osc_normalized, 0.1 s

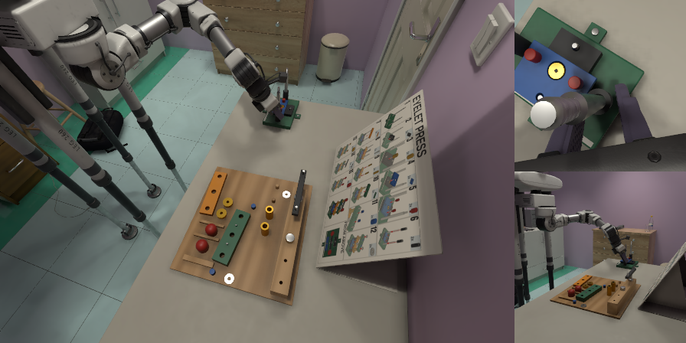R 720 190 55, 38 33 -86, 67 -75 0, 30. Base. Camera 851 -489 639, -19 56 -81, 97 26 -5

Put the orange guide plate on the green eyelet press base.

[0.000, 0.000, 0.023, 0.000, 0.000, 0.000, 0.34, 0.000, 0.000, 0.000]
